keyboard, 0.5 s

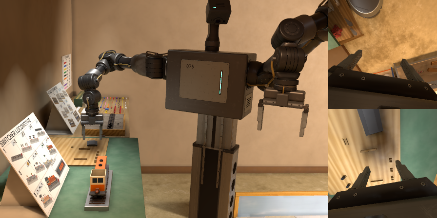R -345 515 1660, 0 100 0, 98 0 17, 72. L 362 256 981, 0 100 0, 89 0 -45, 110. Base. Camera 605, 1 21 98, 100 -4 0

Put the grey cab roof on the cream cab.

R> a22 f17 w95 q1
